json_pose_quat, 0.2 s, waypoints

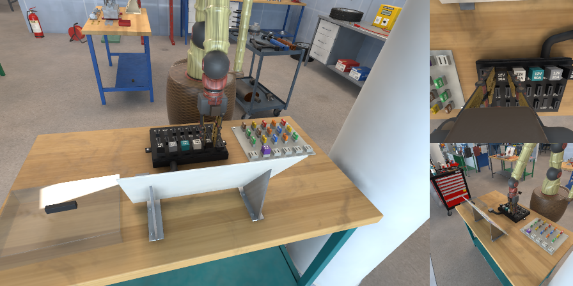R 487 -16 79, 1 0 -100, 14 -99 0, 32. Camera 1174 -133 606, -77 16 -61, 13 99 9
{"arm": {"position": [0.487, -0.016, 0.079], "rotation": [0.002, 0.998, 0.070, 0.004], "gripper": 0.032}}

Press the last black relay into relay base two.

{"arm": {"position": [0.488, -0.015, 0.087], "rotation": [0.003, 0.998, 0.070, 0.004]}}
